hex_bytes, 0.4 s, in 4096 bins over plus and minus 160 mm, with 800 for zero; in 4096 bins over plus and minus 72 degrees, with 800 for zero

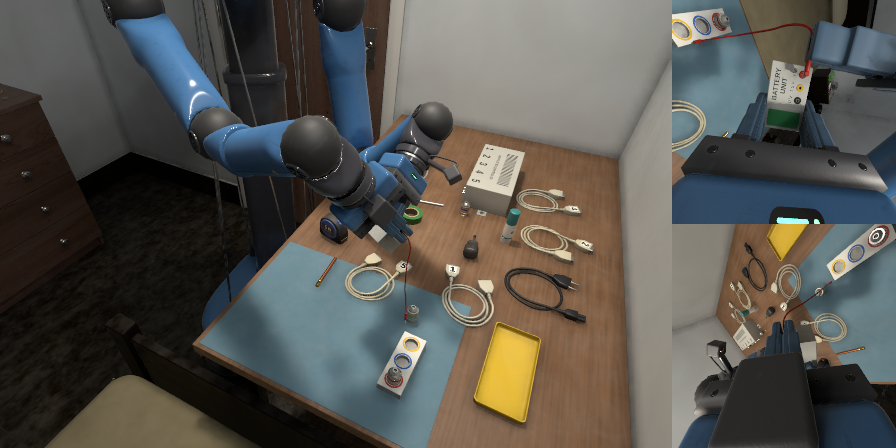R 103 417 490, 59 78 21, -67 62 -40, 4. L 70 455 547, -49 55 -68, -59 -78 -21, 44. Base. Camera 692, 0 64 77, 100 0 0

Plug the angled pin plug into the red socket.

7FB848803800800800FFF800800800800800800A43800800800
